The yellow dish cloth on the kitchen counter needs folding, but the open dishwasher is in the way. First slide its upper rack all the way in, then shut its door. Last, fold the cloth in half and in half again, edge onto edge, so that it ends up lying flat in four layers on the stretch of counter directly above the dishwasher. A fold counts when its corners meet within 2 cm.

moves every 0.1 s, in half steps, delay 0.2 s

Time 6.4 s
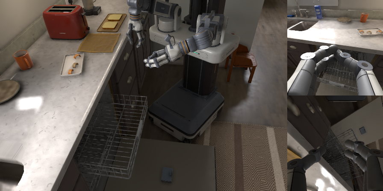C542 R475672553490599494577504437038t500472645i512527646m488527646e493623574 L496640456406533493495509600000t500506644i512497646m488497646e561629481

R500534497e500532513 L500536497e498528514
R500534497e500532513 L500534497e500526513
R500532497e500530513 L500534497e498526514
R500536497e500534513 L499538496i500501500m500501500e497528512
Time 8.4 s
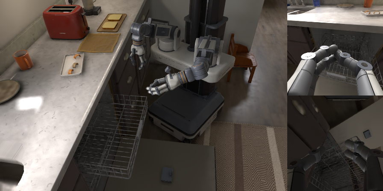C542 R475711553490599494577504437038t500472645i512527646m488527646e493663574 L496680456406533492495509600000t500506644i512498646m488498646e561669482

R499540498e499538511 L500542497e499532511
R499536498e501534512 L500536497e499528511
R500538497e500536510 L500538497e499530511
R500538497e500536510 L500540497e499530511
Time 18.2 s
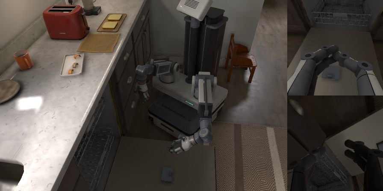C542 R475784553490599494577504437038t500472645i512527646m488527646e492736574 L526807453417556502507507599000t500502641i512500644m488500644e582775475

L605568479501504489500t500505502i500497502m500496502
L605568479501504489500
L605570479501504489500i500498501
L604570480501504489500
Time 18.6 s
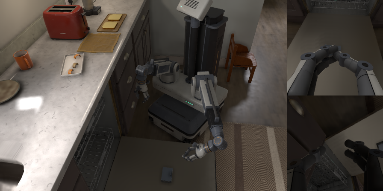C542 R475784553490599494577504437038t500472645i512527646m488527646e492736574 L549821449421561506512505599000t500505643i512497646m488497646e598784469

L604568480500504487500
L605568479500504487500t500491495i500508496m500508496
L605570479501504489500t500480489i500516491m500517491
L604568480501504489500t500476484i500520488m500521488
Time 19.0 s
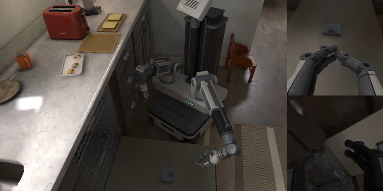C542 R475784553490599494577504437038t500472645i512527646m488527646e492736574 L572836445427567508515504599000t500507643i512496646m488496646e614793463

L604568480501504489500t500483490i500514492m500514492
L604568480501504489500t500492495i500508496m500508496
L596564481500504490500t500498499i500503499m500503499
L583556483500502490500t500504501i500498501m500498501
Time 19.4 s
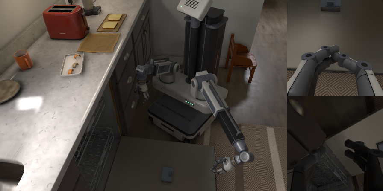C542 R475784553490599494577504437038t500472645i512527646m488527646e492736574 L595850442432572511518502598000t500501640i512500644m488501644e631803456

L561542488501502492500t500506503i500496502m500496502
L539526492t500505502
L518514496m500497501
hold
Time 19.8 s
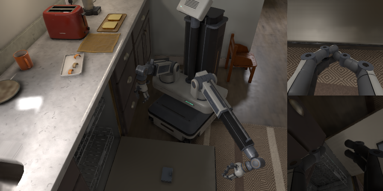C542 R475784553490599494577504437038t500472645i512527646m488527646e492736574 L611860439436576513520500598000t500504642i512498646m488498646e641809452

hold
Lt500491496i500508496m500508496
Lt500480489i500517491m500517491
Lt500476485i500520488m500521488
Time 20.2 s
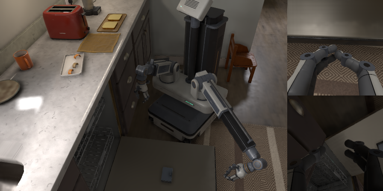C542 R475784553490599494577504437038t500472645i512527646m488527646e492736574 L613861439437576513520500598000t500506642i512497646m488497646e642810452

Lt500483490i500514492m500514492
L500502500t500492495i500508496m500508496
Lt500498499i500503499m500503499
Lt500504502i500498501m500498501
L500504500t500506503i500496502m500496502
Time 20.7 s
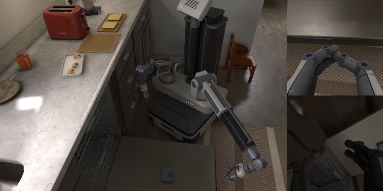C542 R475784553490599494577504437038t500472645i512527646m488527646e492736574 L612861439437576513520500598000t500502641i512499645m488500645e642810452

Lt500505502
L500510500
L497522500
L496542501m500499500
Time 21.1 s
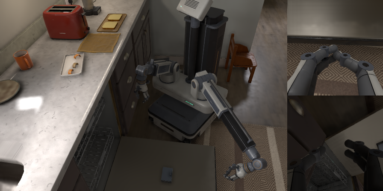C542 R475784553490599494577504437038t500472645i512527646m488527646e492736574 L612861439437576513520500598000t500506642i512496646m488496647e642810452

L496560501t500491496i500508496m500508496
L493570501t500480489i500517491m500517491
L490576500t500476485i500520488m500520488
L488572501t500483490i500514492m500514492
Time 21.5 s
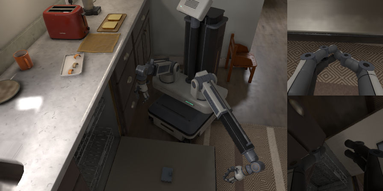C542 R475784553490599494577504437038t500472645i512527646m488527646e492736574 L611873439437576513520500598000t500504642i512498645m488498645e641820452

L484564502t500492495i500508496m500508496
L478552504t500498499i500503499m500503499
L474544505t500504501i500498501m500498501
L472538507t500506503i500496502m500496502
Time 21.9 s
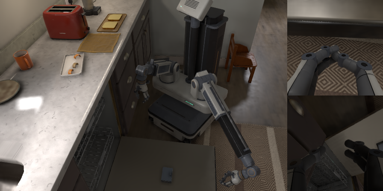C542 R475784553490599494577504437038t500472645i512527646m488527646e492736574 L608886440437576513520500598000t500502641i512499645m488499645e638831453

L471536508t500506502
L471534505
L472530504t500503501
L478526504t500496499i500503498m500503498
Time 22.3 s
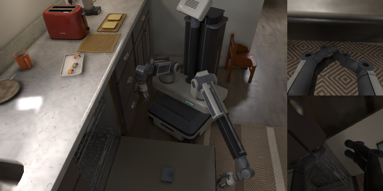C542 R475784553490599494577504437038t500472645i512527646m488527646e492736574 L601893441437576513520500598000t500507642i512496647m488496647e633837454

L487518503t500484492i500513493m500513493
L493510501t500475485i500520488m500520488
Lt500479487i500518490m500518490
L500504500t500488493i500511494m500511494
